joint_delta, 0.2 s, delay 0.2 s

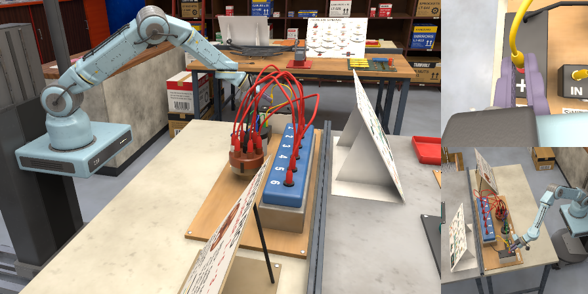R joints -17 51 23 85 -124 36 105, 727 329 145, 82 14 -56, 18 -98 1, 10. Torso joints 438. Base. Camera 943 -998 575, -27 86 -43, 96 29 -3

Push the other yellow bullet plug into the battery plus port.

R502515501501471506522490 B500500500
